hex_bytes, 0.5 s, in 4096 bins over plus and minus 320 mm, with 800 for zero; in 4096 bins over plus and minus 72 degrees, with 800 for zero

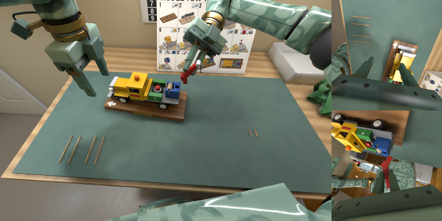R 71 252 325, -43 54 -72, 85 51 -13, 14. L -182 251 272, 0 100 0, 18 0 98, 70. Base. Head -10 55. Camera 434, 0 82 57, 100 0 0

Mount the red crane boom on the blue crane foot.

8227D582690F7486A8FFF8008008008008008005C1800800800800800
